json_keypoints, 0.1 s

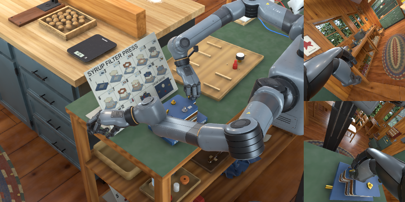R 483 12 129, 0 0 -100, -87 49 0, 14, tips 18 34 124, 25 67 125, 6 61 125, -13 40 67. L 550 508 269, 38 24 -89, -77 -45 -46, 40, tips 17 -18 124, 26 -75 125, 6 -75 124, -13 -40 66. Base. Camera -220 1238 1294, 46 -61 -65, -81 -58 -3
{"right": {"points": [483.5, 12.7, 248.6, 498.1, 4.0, 128.6, 468.4, 20.5, 128.7], "thumb": [18.5, 33.6, 124.5], "index": [25.4, 67.2, 124.6], "middle": [5.6, 60.9, 124.5], "ring": [-13.1, 40.4, 66.7]}, "left": {"points": [504.0, 478.7, 376.2, 527.0, 494.4, 255.7, 573.2, 521.7, 283.1], "thumb": [17.1, -18.0, 123.6], "index": [26.1, -74.7, 125.0], "middle": [5.6, -74.7, 124.4], "ring": [-13.1, -40.2, 66.3]}, "base": [0.0, 0.0, 0.000]}

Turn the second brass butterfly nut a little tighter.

{"right": {"points": [483.0, 13.2, 248.2, 491.2, 7.9, 128.2, 473.8, 17.6, 128.2], "thumb": [22.5, 55.6, 118.5], "index": [25.0, 67.3, 125.2], "middle": [5.6, 52.4, 121.3], "ring": [-13.2, 40.4, 66.8]}, "left": {"points": [503.8, 479.1, 376.1, 526.9, 494.8, 255.6, 573.0, 522.1, 283.0], "thumb": [16.6, -17.8, 123.7], "index": [26.3, -74.7, 125.0], "middle": [5.6, -74.6, 124.5], "ring": [-13.1, -40.2, 66.4]}}
